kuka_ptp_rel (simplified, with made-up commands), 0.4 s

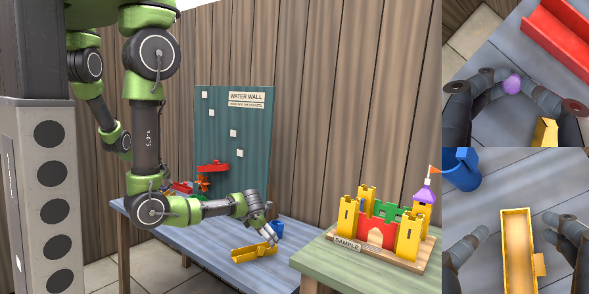R joints 17 -8 96 46 -61 66, 538 -295 62, 54 -20 -82, -34 -94 0, 63, tips 0 -41 146, 12 39 146, -12 40 147. L joints 33 30 42 49 -56 62, 647 513 22, 34 25 -91, 60 -80 0, 12, tips 0 13 143, 12 -14 146, -12 -17 146. Torso joints 530. Base. Camera -308 -829 588, 72 67 -18, 69 -72 4

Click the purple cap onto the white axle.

R: PTP_REL {A1 0.05, A2 -0.04, A3 0.05, A4 0.04, A5 -0.02, A6 -0.05}
L: PTP_REL {A1 -0.89, A2 -4.15, A3 11.94, A4 -4.54, A5 -6.33, A6 2.70}
L: GRIP(0.0)
L: SET_thumb({thumb_x 0.0, thumb_y 6.8, thumb_z 5.2})
L: SET_index({index_x 0.0, index_y -4.1, index_z 2.3})
L: SET_middle({middle_x 0.0, middle_y -3.3, middle_z 2.3})
